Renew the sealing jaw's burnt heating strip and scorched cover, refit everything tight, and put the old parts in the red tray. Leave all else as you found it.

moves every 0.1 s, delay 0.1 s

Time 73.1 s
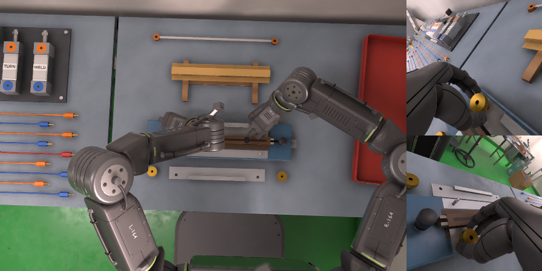C584 R538791288499600500427499432027t520521604i520560605m504560605r492534552l482534547e610738260 L481791290500600500593500463029t510480604i519439605m506438605r492464547l482464543e452700253

Rt495498500r500500502l501499502 Li501499500r500501503l501502504
Lt501500500r500500502l500500502e504498500
Rr500500502 Lr500500502
R500499499500507500500 L501499499500508500500l500500501e504493496
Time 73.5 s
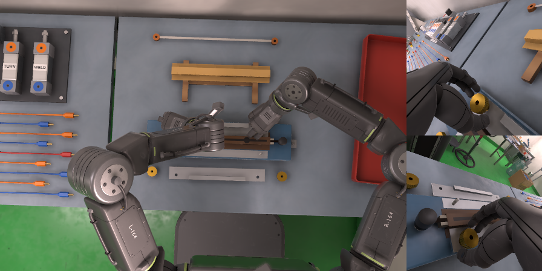C584 R538792288500600500427500432035t513516604i520563606m505564605r492534554l482532549e610738260 L481791290500600500593500463035t512484604i520437605m505437605r492466551l482467547e452700253

R500498499500529499500 L500498499500530500500r500500502l500500501
R500498499500553499500e533484479 L500498499500553500500r500500503l501501502e465497484
R500497498501570500500 L500498498500569500500e432518480
R500498498501573501500 L501499497500573499500e412541477
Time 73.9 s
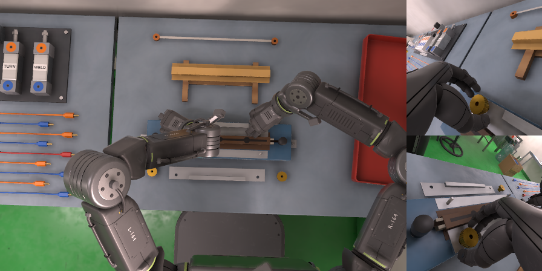C584 R538792288501600500412501452035t513516604i520563606m505564605r492534556l482532550e615736257 L481791290500600500580500440035t512484604i520437605m505437605r492466554l482467549e449698250

R499497498500564502500 L500499498501564499500e414553475
R498497498500552503500e496446484 L499499499502553499500e428554474
R499498498500544502500 L498499500502545500500e443550473
R501499498500541501500e471443491 L499499500502542500500e454546473
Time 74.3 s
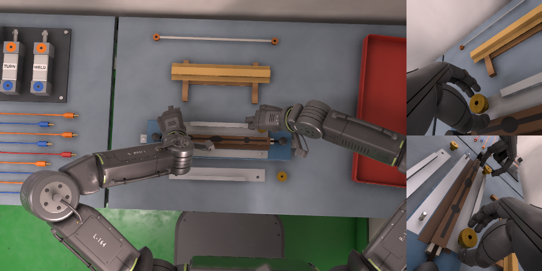C584 R538791288501600500403501525035t513516604i520563606m505564605r492534556l482532550e621722250 L481791289500600499519499402035t512484604i520437605m505437605r492466555l482467550e423711242

R501499497499541501500e483471496 L499499500501542500500e462543474
R500499497499542501500e499502502 L499499499501542499500e470537476
R499498499501543501500 L499499500500542499500
R500498502502548501500 L500500500500546500500
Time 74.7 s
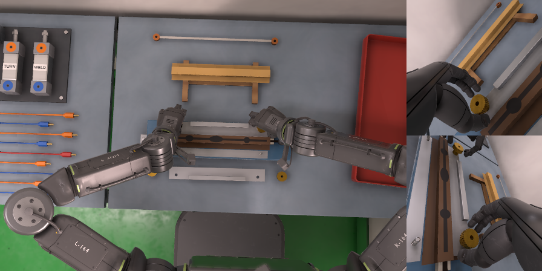C584 R538791287501600499424502565035t513516604i520563606m505564605r492534556l482532550e615709248 L481791289500600499471499404035t512484604i520437605m505437605r492466556l482467550e410725234

R500498502502554501500 L500500500500553500500e492513492
R500499501501560501500e465500519 L500499500501559499500e495524500
R499499500501567500500e447489520 L499499500501566499500e500530510
R499499499500571500500e426471514 L500498500501571498500
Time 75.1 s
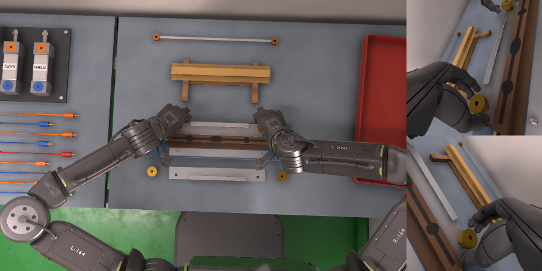C584 R538791288500600499472501596035t513516604i520563606m505564605r492534556l482532550e612713252 L481791289498600498424498435035t512484604i520437605m505437605r492466556l482467550e406730230

R500499499501575499500e414465507 L501498499500576498500
R501499499501577499500t500502500i500497500m500498500e411467499 L503498499500577497500t501498500i500502500m500502500
R502499498501573498500t500505500i500494500m500495500e419478496 L503498498500573497500t501496500i500505500m500504500e535504544
R501500498501567499500 L503499498500567498500e540491542
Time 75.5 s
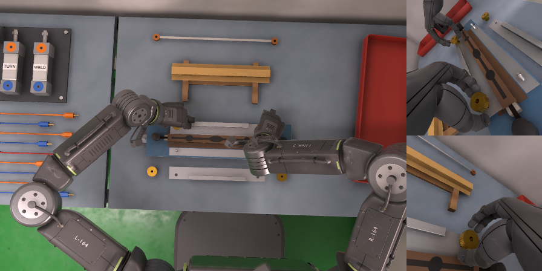C584 R538791288499600499551501586034t513516604i520563606m505563605r492534556l482532550e587704255 L480791290498600500401498510034t512484604i520437605m505438605r492466556l482467550e411737239

R500500498500556499500t499504500i500494500m500496500e458504502 L503500498500556499500t500496500i500504500m500504500e541475535
R500500498500536500500t500499500m500496500 L502499499500537500500t500497500i500504500m500504500
Rt500504499i500497499m500498499 Lt500497500i500504500m500504500
R500499498500506500500t503525492i498489496m500490496r500500498l500501499 Lt500491498i499503499m500503499r500500499
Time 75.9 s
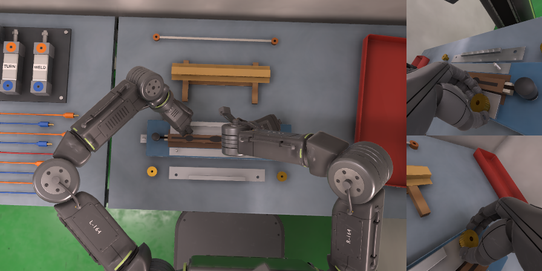C584 R538792288500600500593500537025t512519605i520556606m505558605r492534556l482532550e571702255 L481792290501600500428501569025t513481604i520443605m505443605r492466556l482467550e422732251

R500499498500493500500t505539482i497481492m499483492l500500498 L500499498500492501500t502472490i498513496m499511495r500500498l500500498e498495497
R501499499500469500500t506541477i497478490m499481490r500500497e510490494 L500499498500468501500t505458477i497521491m499519490r500500497
R501499499500445500500t506542475i497476489m499479489l501500498 L500499498500445501500t507458475i497523490m499520489
R502499498500429500500t504539478i496479491m501481491r500500498l501500498e548493495 L500499498500429501500t508459476i496524490m499521489r500500498l501500498
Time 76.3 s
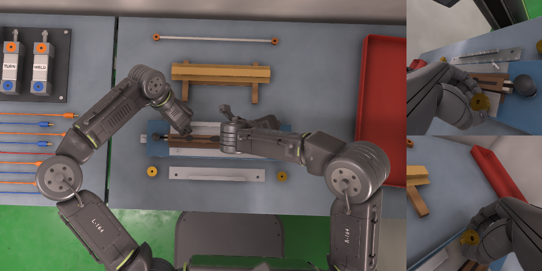C584 R538792288500600500591500541019t514523604i520554605m503556604r492534554l482533548e571702254 L481792290500600500424500565020t511477603i520444605m505445604r492466554l482467548e422730250

R502499498500424500500t502535482i495484494m500484493r499500498e571509501 L500499498500424500500t510460477r500500498e462500456
R502499498500425500500t501531486i498486495m496487494r499500498l500500498 L501499498500425499500t512464482i494519493m498519492r500500498l501500498e468502459
R502499496501428500500t495522492i503490497m498492497r500500498l500500498e580524496 L502498497501428499500t514474489i490514495m500514495r500500498l500500498
R502498496501431500500t492518494i502492498m499494498r500500498e576529492 L503497496501433498500t517484495i490512496m501508498r500500498e485496475
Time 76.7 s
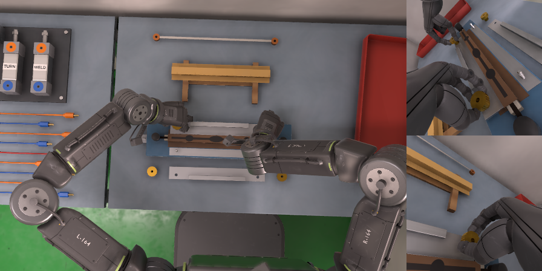C584 R538792289500600499534501594018t519524604i517553604m506554604r492534551l483533546e589701253 L480792290498600499400498490011t504471601i528447604m504447603r492466551l483467546e410729237

R503499498501435501500t490514495i501494498m500495498r500501498l500501498e572535490 L504498496501436499500t515492498i494511497m501505499r500500498l500500498e492498486
R504499499501439501500t491510497i500496499m500496499r500501498e560531487 L504498496501440498500t510496499i496509498m501501500r500500498
R505499499501444501500m500494498e540519487 L505498497502445499500t506497499i497507498m502499500r499499498l500499499
R505499500501449501500t495518494i499495498m500491497r500501499l500501499 L505498497502449499500t504498500i498506499m502498501r499499499
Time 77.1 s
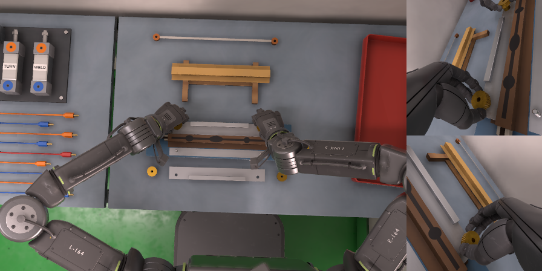C584 R537792288501600499461502592020t515522604i520553605m505557604r492535549l482534544e611710251 L479792290498600498433498426018t512475604i521442606m504448604r492467549l482467544e406728230

R504499501501452501500t497522492i498492497m500488496e512503493 L504498498502451499500t504495499i498510497m501501499r499498500l500499500
R503499503501453501500t497524490i498490496m499486494r500501499e518523499 L504498499502452499500t505488497i498512497m500506498
R502499503501453502500t498527488i498488495m499484493l500501500e524550505 L503499500502452500500t504479493i498515495m500511495
R503499503501452502500t498528487i498487495m499484493e523565508 L503498500501452500500t505471488i497519493m500515493l500499500e532485533
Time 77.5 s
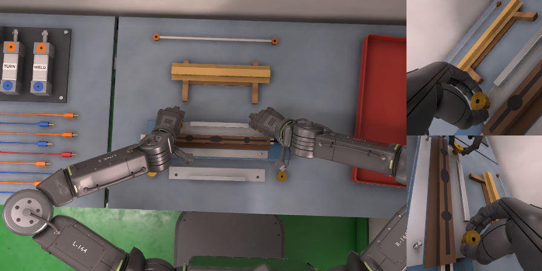C584 R538792287502600499418502557019t514524604i520553604m506558604r492535548l482535543e618713248 L480792289500600499483499401021t514477604i520443606m505444605r491465548l482466544e410727236

R503499503500444502500i498488496 L503499500500445500500t504471488r500499499e549470538
R503499503500435502500t496528487i498489496m499485494 L503499500500435500500l500499499e570445538
R502499503500426502500t495527488i498489496 L502499500501427501500t504473489i498517494m500513494e589435535
R501499503499422503500t497523490i498490497m499487495e457526530 L502498500501423503500t504476491i499516495m500512495e596438526
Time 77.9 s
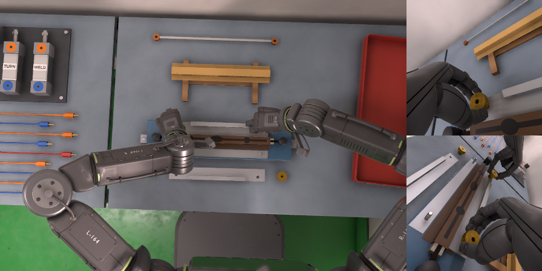C584 R538792287503600500400503501018t516524604i521553604m506557604r492536547l482535543e622732252 L481792289502600498542498409020t513476604i519443605m505445605r491464548l482465543e423719247

R500499503499438503500t497511497i499496499m500494498e459511525 L501498500501438503500t502489497i500507498m500506498e580455514
R499498503499462502500t500499500i499500500m500499500 L501498500501462502500t500501500i499500500m500501500l500500501e553472505
R498499502500483501500t499498500i500501500m501500500 Li499499500m500499500
Rt499498500m500501500 L500498500501494500500t501502500i499498500m500499500
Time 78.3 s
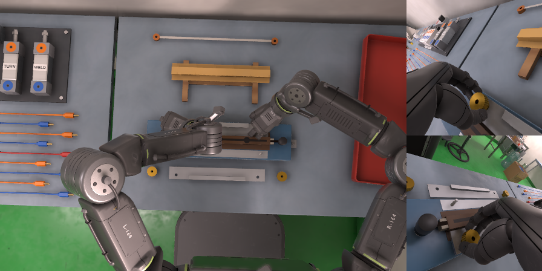C584 R539792287500600499424500435020t517524604i521555605m505558604r492536547l482535543e611738259 L481792289500600499591499458022t512477604i520443605m505443605r491464547l482465543e449702253

R499499500t498498500i500500499m500501499 Lt502502500i499498500m500499500
Rt499497500i499502499m500503499 Lt501503500i499496500m500497500
Rt497493500i499506500m500505500r500500501l500498502 L500499499t501505500i500495500m500495500r500502502l500500501
Rt497495501i499507501r500498505l500499502 Lt500504500i501497500r500501502l501502503
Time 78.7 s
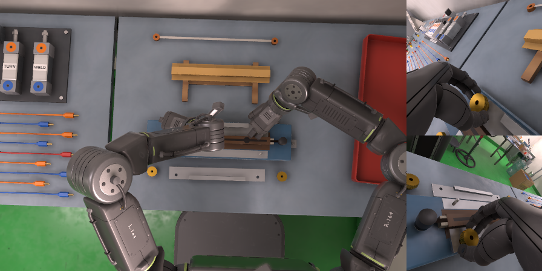C584 R538791288500600500427500431026t516520604i521557604m506560604r492536547l482535543e610738260 L481791290500600500593500463027t513480604i519440606m505441605r491464547l481465544e451700253

Ri499505501m500502501r500499504l500498505 Lr500502505l500501503
Ri499501500m500500501l500499503 Ll501502503
Rt499500500r500500502l501498503 Lr500500503l501501503
Rl501499502 Lr500499503
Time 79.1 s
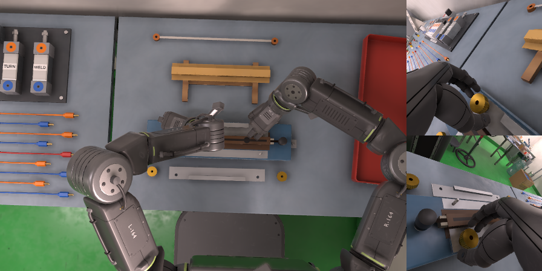C584 R538791288500600500427500431036t513515605i520563605m506564605r492535551l482533547e610738260 L481791290500600500593500463034t513484604i520437606m505437605r491466552l482466547e451700253

Rl501500501 Lr500500502
Rr500500502l500500501 Ll500500501
Lr500501501l500500501
Rl500500501
Rr500500501
Rl500501501
R499500499
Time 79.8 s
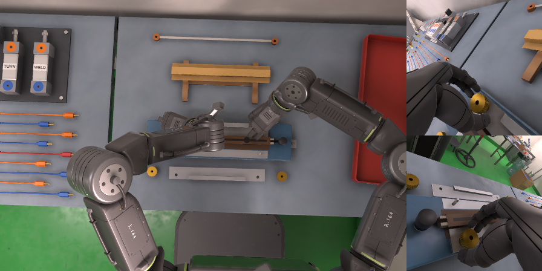C584 R538791288500600500427500431035t513515605i520563605m506563605r492534555l482533550e610738260 L481791290500600500593500463035t513484604i520437606m505437605r492467555l482467550e451700253

L499499499
hold
hold
hold
R500498499500525500500 L500499500500525500500e494491491
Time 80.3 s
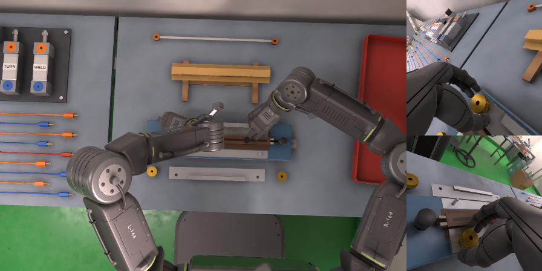C584 R538791288500600500427500431035t513515605i520563605m506563605r492534555l482533550e609738260 L481791290500600500593500463035t513484604i520437606m505437605r492467555l482467550e451700253

R500498499500550500500e532487481 L500498500500550500500
R500498499501569500500 L501498498500569500500e446505477
R500497498501574501500 L501498496500574500500e418532475
R499497498500567502500 L500499497501567499500e413550474
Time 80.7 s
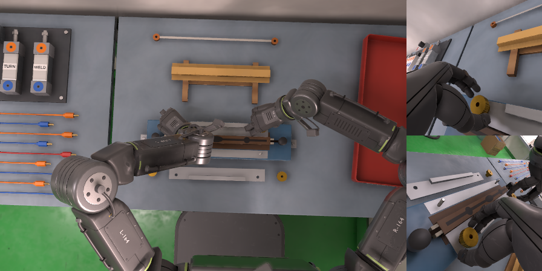C584 R539792288502600500403502477035t513515605i520563605m506563605r492534555l482533550e617734255 L481791290500600499562499421035t513484604i520437606m505437605r492467555l482467550e444698249

R498497498500556503500e499444483 L499499499502557499500e424554473
R498498498500548502500 L499499500502548499500e439552473
R500499497500544501500e475445491 L499499500501545500500e451549473
R501499497499543501500e487476496 L499499499501544500500e460546473
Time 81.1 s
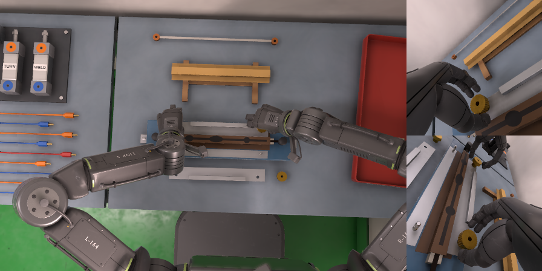C584 R538791288501600500409501541035t513515605i520563605m506563605r492534555l482533550e619717249 L481791290500600499501499400035t513484604i520437606m505437605r492467555l482467550e419713240

R500499498500544501500e501506503 L499500499501544500500e468539475
R500498500501546501500 L499500500501545499500
R500498502502551501500 L499500500500549499500
R500497501502556501500 L500499500500555499500e490520492
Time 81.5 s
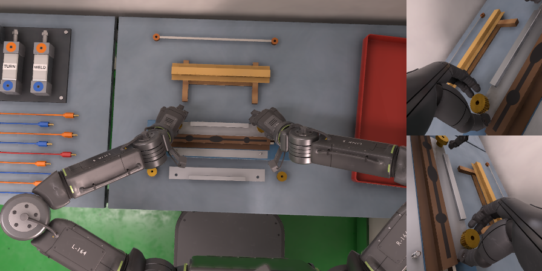C584 R538792287501600499439502580035t513515605i520563605m506563605r492534555l482533550e617713249 L481791289499600499453499412035t513484604i520437606m505437605r492467555l482467550e408726232

R499498500501562501500e461497520 L500498501501561499500e495527502
R499499500501568501500e444485520 L500498501501567499500
R499500499501572500500e423468513 L500499500501572498500
R500499499501576499500e410461504 L501498499500576498500
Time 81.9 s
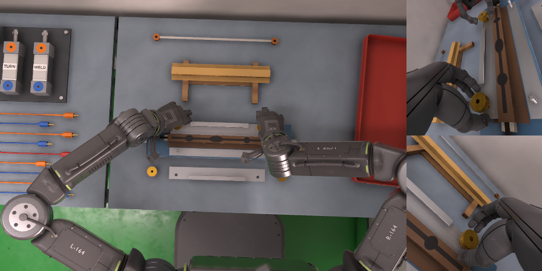C584 R538791288499600499505501600035t513515605i520563605m506563605r492534555l482533550e607713254 L480791290498600499408497462035t513484604i520437606m505437605r492467555l482467550e406733231

R501499499500576498500t500504500i500497500m500496500e408463496 L503498498500577497500t500497500i500505500m500504500
R502498499501571498500t500505500i500496500m500495500e420476493 L503498498500572497500t500496501i500506500m500505500e536503543
R501499499501565499500t500505500m500495500 L504499498500565498500i500506500m501505500e540490541
R500499498501552499500t500505500i500496500m500495500e462504501 L503499499500552499500t500496500i500501500m501505500e539477533
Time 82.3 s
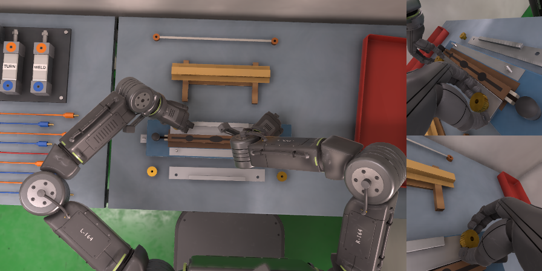C584 R538791288500600500577500564028t513519605i520560605m506560605r492534555l482533550e579702255 L480791290500600500410500543028t513481605i520441606m505440605r492467555l482467550e414736243

R500500498500533500500t500504500m500496500 L502499499500533500500i500502500m500501500
Rt500499500i500496501m500499500 Lt501487497i499507498m500505498r500500499
R500499498t502516495i499494499m499492497l500500499 L500498499t503470488i498516495m499513494r500500498l500500498
R500499499500490500500t504534485i498486495m499483492r500500498l500500498 L500498499500490501500t505457476i497524490m499521489r500500497e496497496
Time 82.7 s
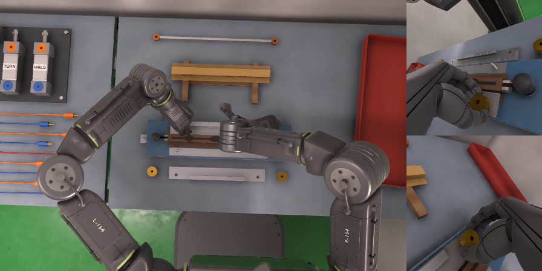C584 R538791288500600500595500532024t512520605i520557606m506558606r492534555l482533550e570702255 L481791290500600500431500573022t513478604i520443605m505443605r492467555l482467550e423731251

R500499499500466500500t505536483i498484493m499481491l501500498 L500498498500466501500t505459477l501500498e481495482
R501499499500443500500t503527489i499487496m499485494r500500498l501500498 L500498498500443501500t506461478m499520490r500500498l501499498
R501499498500428500500t503528488i499488496m499485494r499500498l501500498e551495496 L500499498500428500500t506465482i499522492m498518492r500500498
R501499498500424500500t502530487i498488496r499500498e571510500 L500499498500423499500t507469486i500518494m497516494r500500498l500500498e461503455
